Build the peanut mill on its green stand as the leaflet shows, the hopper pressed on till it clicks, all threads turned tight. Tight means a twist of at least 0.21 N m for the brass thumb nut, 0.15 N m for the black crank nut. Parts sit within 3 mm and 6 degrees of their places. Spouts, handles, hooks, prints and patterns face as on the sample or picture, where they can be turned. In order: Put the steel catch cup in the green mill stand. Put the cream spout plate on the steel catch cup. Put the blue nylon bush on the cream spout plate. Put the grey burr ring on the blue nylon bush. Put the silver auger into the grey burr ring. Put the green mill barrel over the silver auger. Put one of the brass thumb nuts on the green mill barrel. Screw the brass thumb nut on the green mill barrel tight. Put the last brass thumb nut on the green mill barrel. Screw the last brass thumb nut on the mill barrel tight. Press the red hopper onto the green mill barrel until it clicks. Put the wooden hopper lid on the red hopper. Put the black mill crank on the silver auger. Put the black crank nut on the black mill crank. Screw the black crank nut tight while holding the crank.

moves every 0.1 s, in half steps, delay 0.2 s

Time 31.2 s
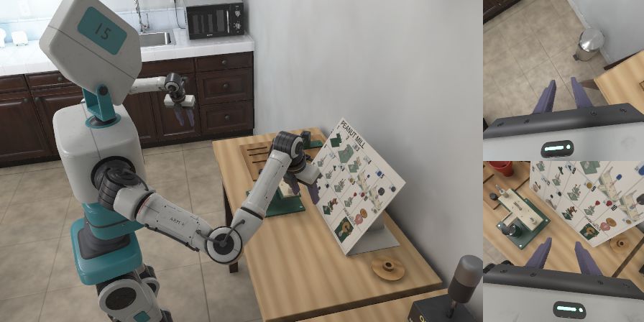C533 R545688481529591531574500433061e486668411 L430710648508593537598499481039e350655626

B556497451
L503500500 B561497446
B563497444
B562497445
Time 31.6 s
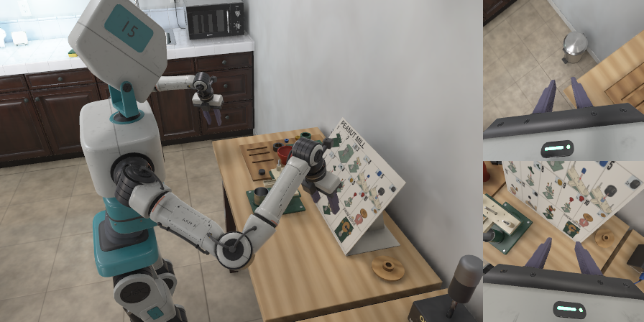C533 R561688469532591528565500424061e493668406 L466710648512593536595499470039e385656636

R498500499 B559497447
B553497452
B544498460
B534499470
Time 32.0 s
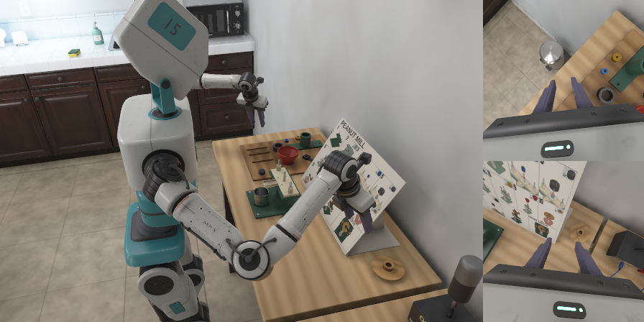C533 R580689449536591522552500414061e503668399 L517710642517593533589500454039e435656644

B522500480
R499498502 B509500491
R498498504 L495498502
R497496503
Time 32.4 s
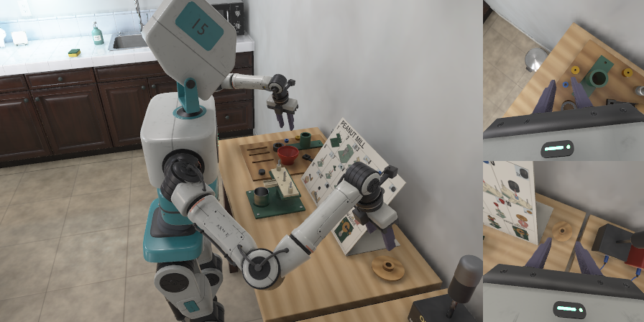C533 R590689435538591519543501410061e508668393 L547711633520593531584500445039e465656644

hold
L503502499
hold
hold
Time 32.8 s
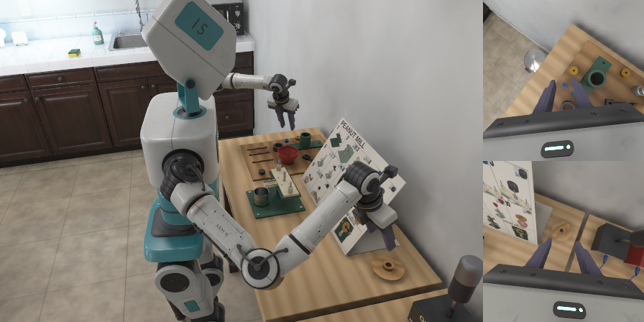C533 R590688436538591519543500410061e508668394 L546710634521593531584499445039e464655644

hold
hold
L497518501
L496536500
L497536501
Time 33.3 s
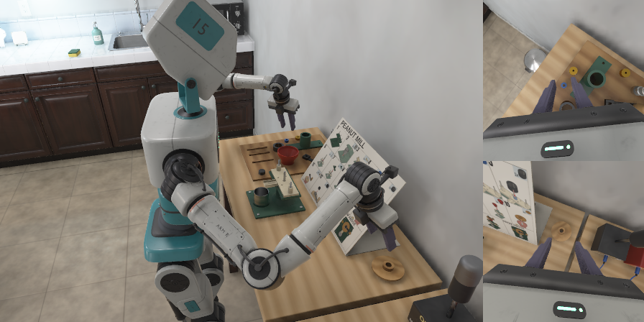C533 R590689436538591519543500410061e508668394 L546710634521593531584500445039e464655644

L500526500
L500516500
hold
hold
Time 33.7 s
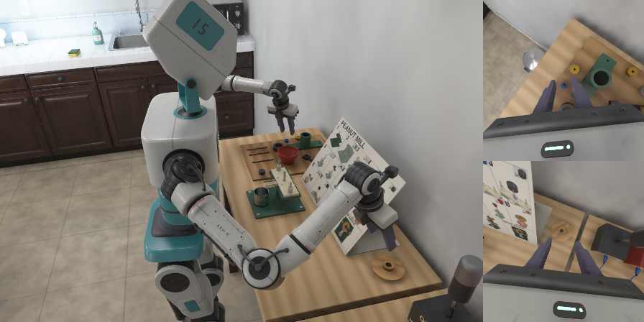C533 R590689436538591519543500410061e508668394 L546717634521593531584500445039e463657644

hold
hold
L500512500
L498526499
L498534499
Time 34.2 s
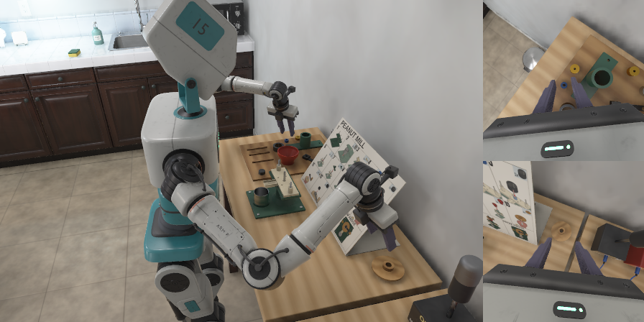C533 R590689436538591519543500410061e508668394 L545719634521593531584500445039e463657644

L500534500499500502460
L500526500
L499516502
hold
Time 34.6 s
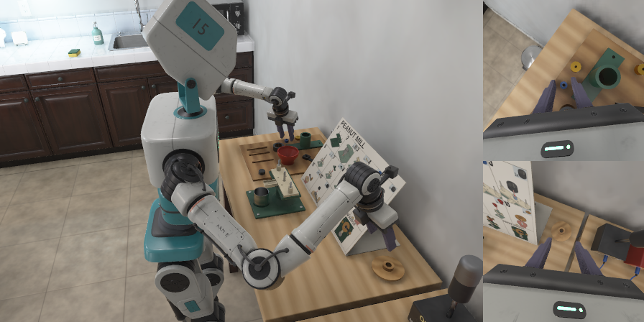C533 R590689436538591519543500410061e508668394 L545725634520593531584500445039e463658644

hold
hold
hold
hold
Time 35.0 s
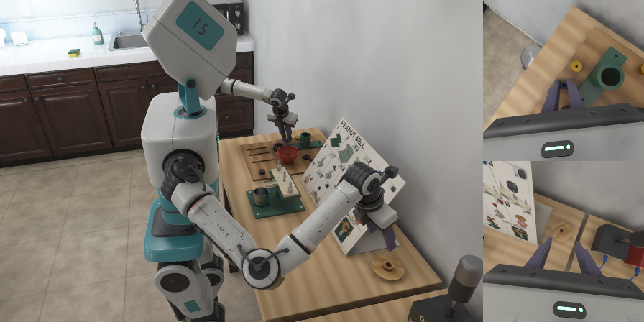C533 R590689436538591519543500410061e508668394 L545726634520593531584500445018e463659644

hold
L501480498
L500458494501504498500
L498440473500510500500
L495432448500516500500
L493436426500522500500
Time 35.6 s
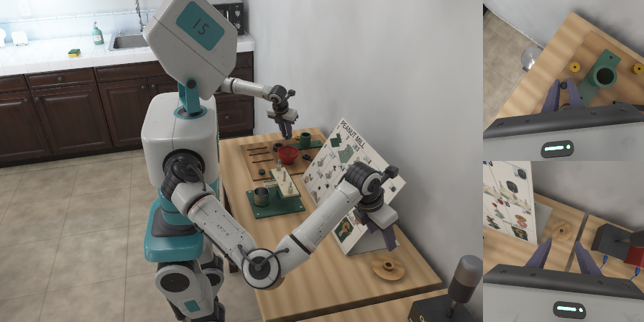C533 R590689436538591518543500410061e508668394 L545720633521593531583500444018e463658644

L491448410499524502500
L489460400499524502500
L489466399500522500500
L488470396500520500500e558506480
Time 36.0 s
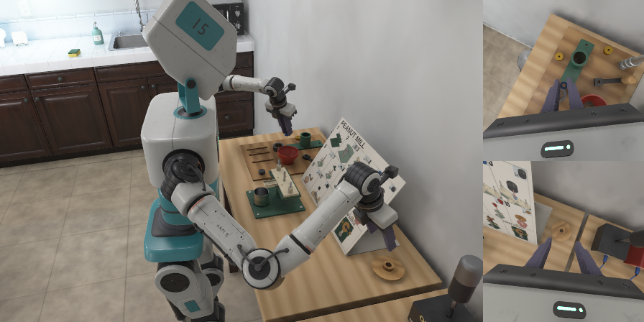C533 R590689436538591518543500410061e508668394 L544707616526593527572500431018e466657643

L488472396499520502500e567502473
L490472397499520502500e570488470
L489472394499520502500e574468466
L489472394500520500500e574454461
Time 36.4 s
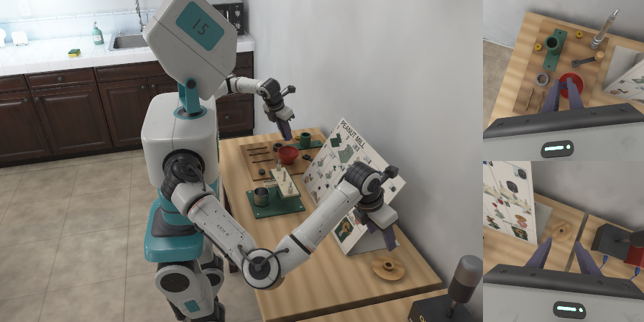C533 R590688436538591518543500410061e508668394 L541701593530593523560500420018e478658639

L488472396498520499500e569442459
L488470396497520501500e562432454
L488470396497522501500e560428442
L488472396499522502500e556428436
